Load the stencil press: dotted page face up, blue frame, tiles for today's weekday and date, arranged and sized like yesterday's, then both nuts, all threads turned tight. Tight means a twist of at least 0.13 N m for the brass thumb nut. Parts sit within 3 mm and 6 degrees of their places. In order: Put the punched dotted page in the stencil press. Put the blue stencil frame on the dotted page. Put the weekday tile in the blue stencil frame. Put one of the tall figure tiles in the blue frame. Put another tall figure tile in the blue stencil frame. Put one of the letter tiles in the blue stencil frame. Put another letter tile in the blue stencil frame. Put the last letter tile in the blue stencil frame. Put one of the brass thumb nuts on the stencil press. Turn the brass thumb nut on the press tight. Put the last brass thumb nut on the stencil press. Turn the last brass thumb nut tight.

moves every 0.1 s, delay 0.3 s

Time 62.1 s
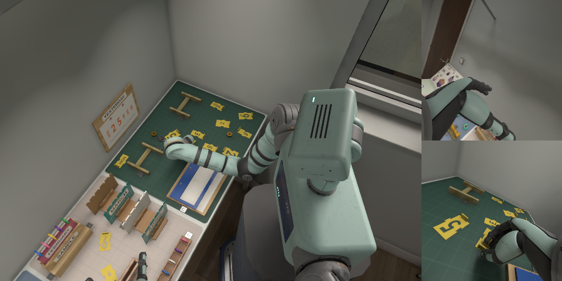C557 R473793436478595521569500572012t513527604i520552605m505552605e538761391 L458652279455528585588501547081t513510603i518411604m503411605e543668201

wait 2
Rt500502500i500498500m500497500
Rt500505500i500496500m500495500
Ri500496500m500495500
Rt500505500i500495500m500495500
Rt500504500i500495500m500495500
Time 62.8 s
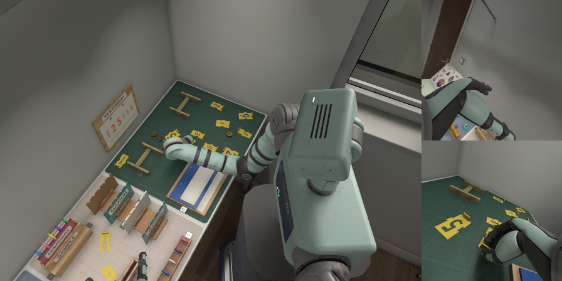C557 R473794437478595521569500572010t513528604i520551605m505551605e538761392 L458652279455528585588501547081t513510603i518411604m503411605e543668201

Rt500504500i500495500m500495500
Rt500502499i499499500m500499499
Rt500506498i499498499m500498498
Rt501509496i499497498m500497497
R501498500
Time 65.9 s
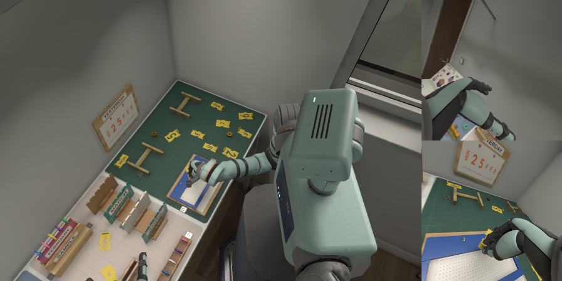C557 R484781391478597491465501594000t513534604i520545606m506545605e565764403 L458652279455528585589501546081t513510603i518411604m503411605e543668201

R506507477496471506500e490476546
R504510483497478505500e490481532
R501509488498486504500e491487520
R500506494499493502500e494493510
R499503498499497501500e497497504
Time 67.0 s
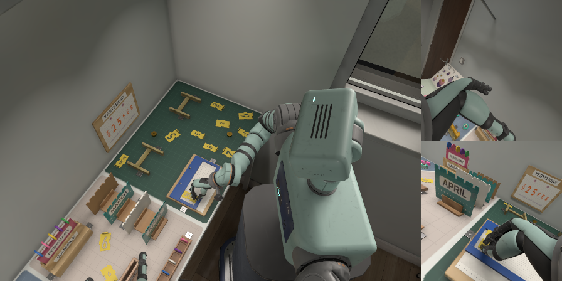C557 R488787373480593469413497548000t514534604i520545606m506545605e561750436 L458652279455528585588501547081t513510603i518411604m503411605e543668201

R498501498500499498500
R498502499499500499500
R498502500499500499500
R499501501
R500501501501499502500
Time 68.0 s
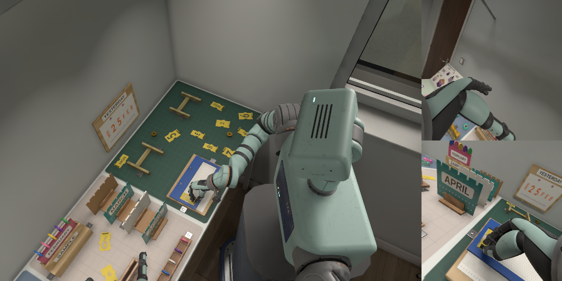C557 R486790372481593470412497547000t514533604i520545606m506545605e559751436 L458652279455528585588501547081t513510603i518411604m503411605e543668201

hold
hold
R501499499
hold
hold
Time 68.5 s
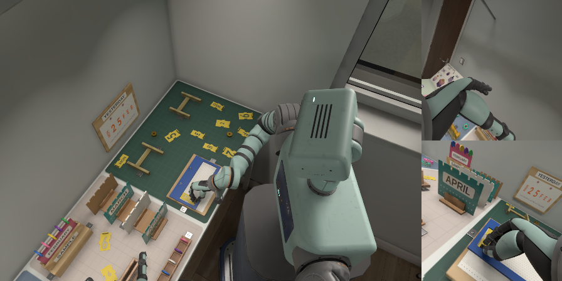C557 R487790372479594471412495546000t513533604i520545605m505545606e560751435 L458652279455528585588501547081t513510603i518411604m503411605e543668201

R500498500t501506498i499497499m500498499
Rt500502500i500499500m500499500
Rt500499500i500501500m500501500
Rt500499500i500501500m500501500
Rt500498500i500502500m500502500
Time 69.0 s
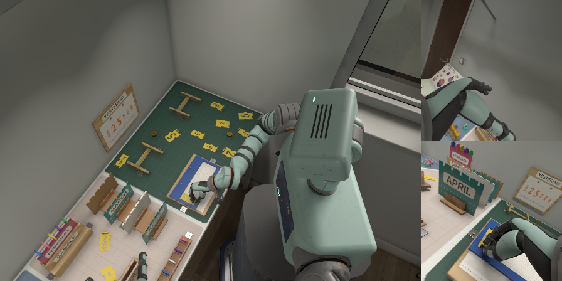C557 R486790372479594471412495546000t513533604i520545605m505545606e560751435 L458652279455528585588501547081t513510603i518411604m503411605e543668201

Rt500498500i500503500m500503500
Rt500496500i500504500m500504500
Rm500505500
Ri500503500
Rm500502499
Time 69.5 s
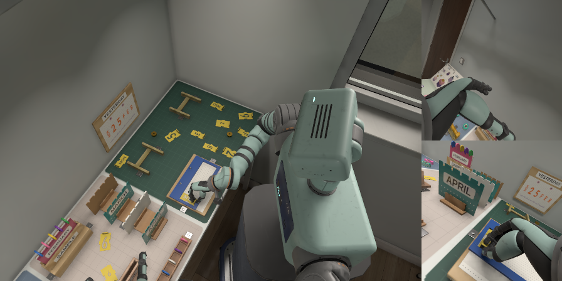C557 R486790372479594471412495546005t513530605i520548605m505548606e560751435 L458652279455528585588501547081t513510603i518411604m503411605e543668201

hold
R501498500
R501497500
R501495500
R501493501
R501490502502496502500
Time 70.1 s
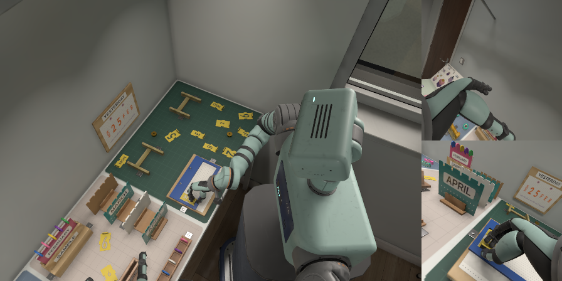C557 R486790372479594471412495546011t513528604i520552605m505552605e560751435 L458652279455528585588501547081t513510603i518411604m503411605e543668201

R501489503504491503500
R500490505506484504500e486478525
R500491508508476505500
R501494510511471505500
R501496510512467505500
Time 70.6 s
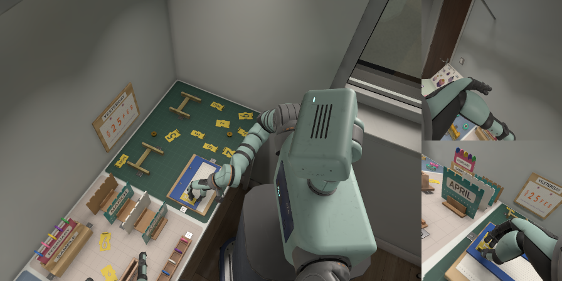C557 R487787372479594473409491540011t513528604i520552605m505552605e559749437 L458652279455528585589501547081t513510603i518411604m503411605e543668201

R500497510512465504500
R500497511512466504500e475452523
R500497511511465503500
R500497511511465502500
R501498510511465501500
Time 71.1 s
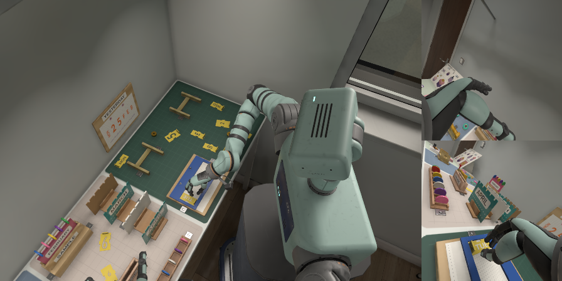C557 R487784377483597483404479483011t513528604i520552605m505552605e548728455 L458652280455528585588501547081t513510603i518411604m503411605e543668201

R501498510511464500500
R500497510510464499500
R500497509510464498500
R500497509510465498500
R499497509510467497500
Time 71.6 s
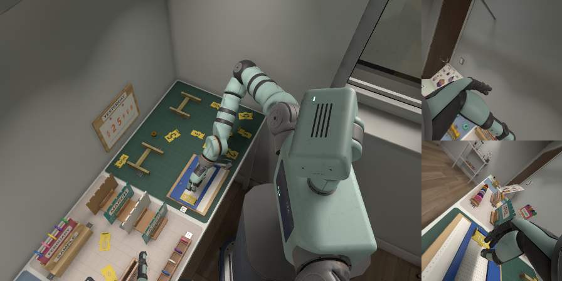C557 R487784383486599493433485428011t513528604i520552605m505552605e533704460 L458652280455528585588501547081t513510603i518411604m503411605e543668201

R499497510509469497500
R498496510509470497500e457463450
R499496509509469496500e470478460
R501498511510467494500e479491470
R501498512510465493500e482497473
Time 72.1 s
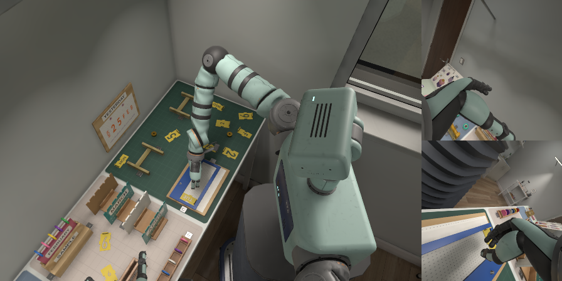C557 R487783388489599502492502400011t513528604i520552605m505552605e505676443 L458652280455528585588501547081t513510603i518411604m503411605e543668201

R501499511510465493500e482499471
R500498510509465492500e484502472 Le498502500
R500498509509465491500e488507479
R500498509509465490500e489513482
R501499510508465490500e491516486
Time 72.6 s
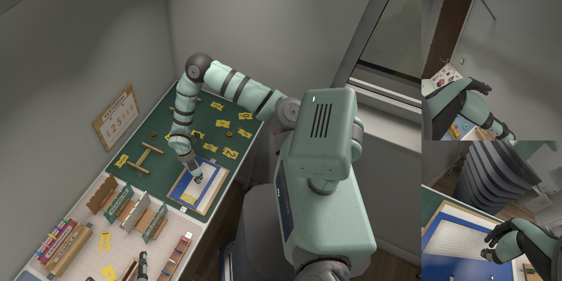C557 R487783394494599513552515416011t513528604i520552605m505552605e494670427 L458652280455528585588501547081t513510603i518411604m503411605e543668201

R501499510507467490500e492517487
R500498509506471490500e493515487
R501499506505477492500e494513488
R501499504503485495500e496507491
R501499502502492497500e498504495
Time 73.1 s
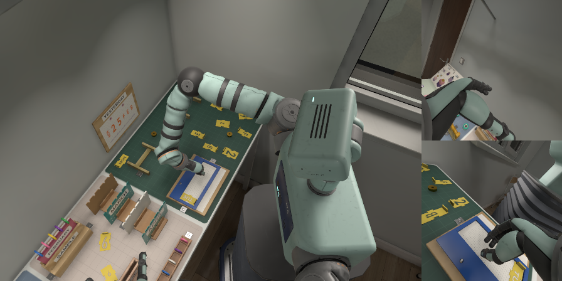C557 R487782401498596527596509475011t513528604i520552605m505552605e489676418 L458652279455528585588501547081t513510603i518411604m503411605e543668201

hold
hold
hold
B502502493
B505505481
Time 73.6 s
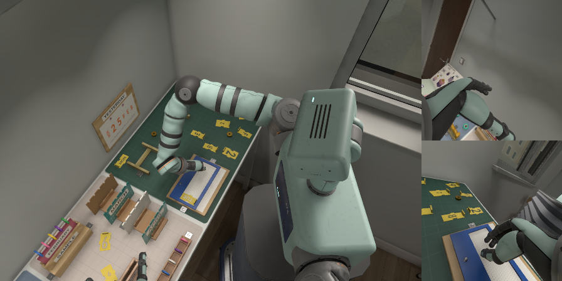C557 R486782403500595532600500500011t513528604i520552605m505552605e487679415 L458652279455528585588501547081t513510603i518411604m503411605e543668201

B509509466
B512512453
B515514443
B517516436
B519517431
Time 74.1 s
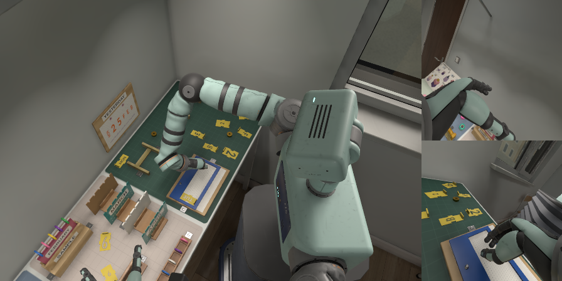C557 R488782405501595531600500496011t513528604i520552605m505552605e490680417 L456652283458528587590501543081t513510603i518411604m503411605e533668200

B519518430
B518517431
B517515436
B515514445
B511511457
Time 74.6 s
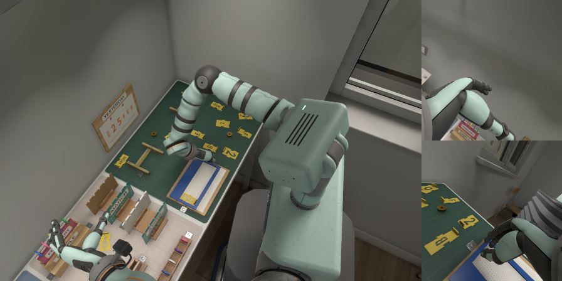C557 R499782415509595530595500470011t513528604i520552605m505552605e503679426 L435652306483528594598501518081t513510603i518411604m503411605e492668205

B508508469
B504504483
hold
hold
hold
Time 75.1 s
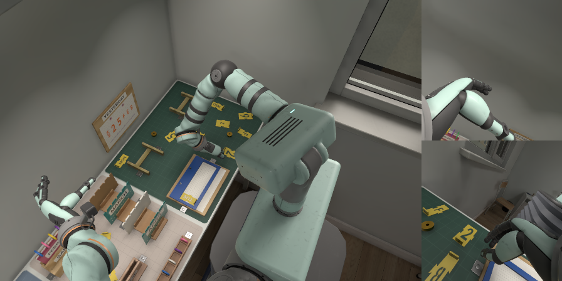C557 R509782420515595528588500452011t513528604i520552605m505552605e515679431 L425652326501528596600501498081t513510603i518411604m503411605e462668216

hold
hold
hold
hold
hold
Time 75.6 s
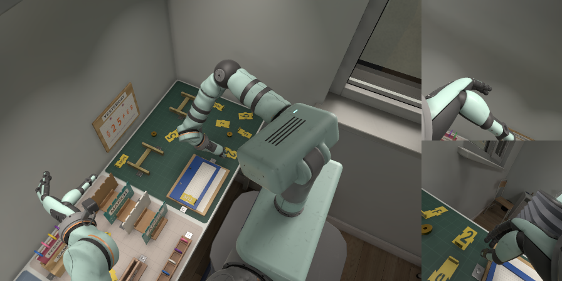C557 R510782421515595528587500451011t513528604i520552605m505552605e516679431 L426652327502528596600501497081t513510603i518411604m503411605e461668217

hold
R504502504
R507505510e508506507
R510508515e514511512
R512510518e516513513
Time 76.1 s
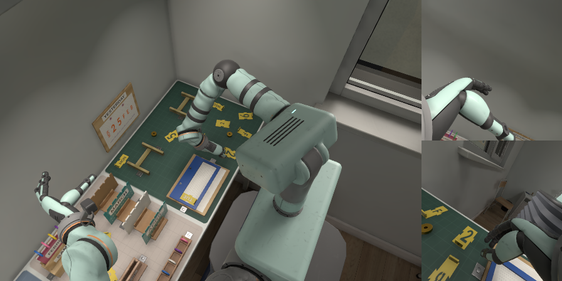C557 R510782421515595528587500451011t513528604i520552605m505552605e516679431 L425652327502528596600501497081t513510603i518411604m503411605e461668217

R511509515499500501500e513510510
R508506510e508508506
R504502505e504505503
hold
hold
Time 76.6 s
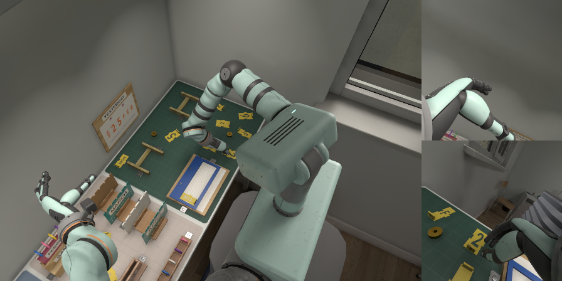C557 R515787428515595527587500451011t513528604i520552605m505552605e522685436 L425652327502528596600501497081t513510603i518411604m503411605e461668217

hold
R501501502
R502504503500499500500e503508502
R504507505e505512503
R504509506e504512502
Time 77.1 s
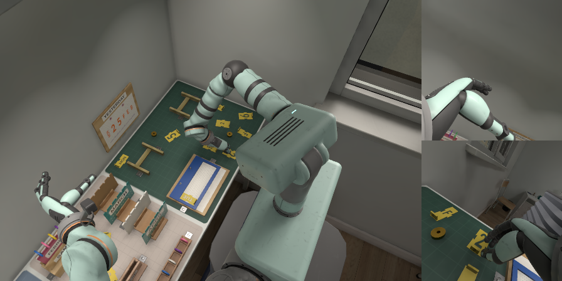C557 R515788429515595527587500451011t513528604i520552605m505552605e524686437 L425652327502528596600501497081t513510603i518411604m503411605e461668217

R503509505500500500500
R503507503
R502504502
R501502501
hold
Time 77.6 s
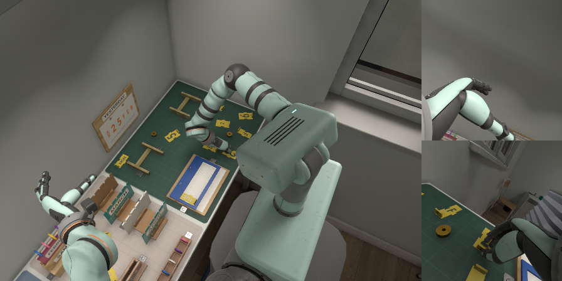C557 R516792432515595527588500452011t513528604i520552605m505552605e526691438 L425652327502528596600501497081t513510603i518411604m503411605e461668217

R501499500
Rt500503500i500497500m500498500
Rt500505500i500495500m500496500
Rt500505500m500496500
Rt500505500i500495500m500496500
Rt500505500i500495500m500496500
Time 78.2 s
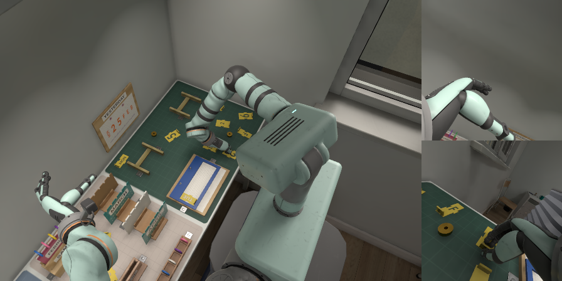C557 R517794433515595527588500452009t513529605i520550605m505551605e526692438 L425652327502528596600501497081t513510603i518411604m503411605e461668217

Rt500505500i500495500m500496500
Rt500502499i499498499m500499500
Rt500506497i498497498m500498498
Rt501510496i498496498m500497498
R501498500
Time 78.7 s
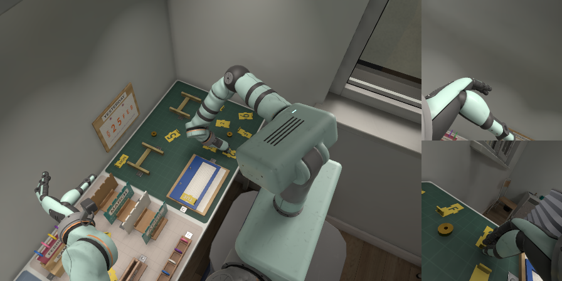C557 R517794433515595527588500452000t513533605i521545606m506546606e526692438 L425652327502528596600501497081t513510603i518411604m503411605e461668217

R501496500
R501492500t501508497
R501488499e506495504
R501485499e509494506
R502483500
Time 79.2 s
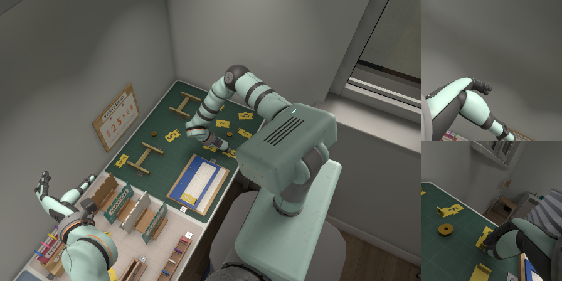C557 R517793433515595527588500452000t513534604i520545606m506546605e526691438 L425652327502528596600501497081t513510603i518411604m503411605e461668217

R501486500
R501491500
R501495500
hold
hold
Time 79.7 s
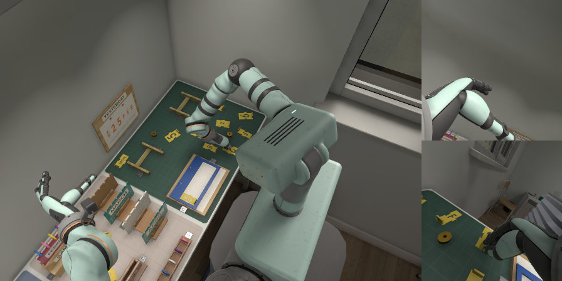C557 R517786433515595527588500452000t513534604i520545606m506546605e529687440 L425652327502528596600501497081t513510603i518411604m503411605e461668217

hold
R500496497500504501500
R498494493500509503500
R495492486499516506500
R492492480498523509500
R490493475498530510500
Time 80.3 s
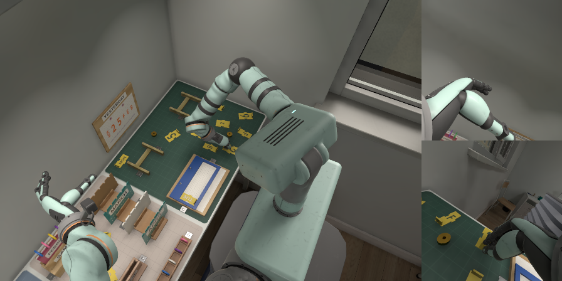C557 R517785433515595527587500451000t513534604i520545606m506546605e530686441 L425652327502528596600501497081t513510603i518411604m503411605e461668217

R488495472497534511500
R487497471496536511500
R487498471496537510500
R488499471495537509500m499496498
R488499471495537508500
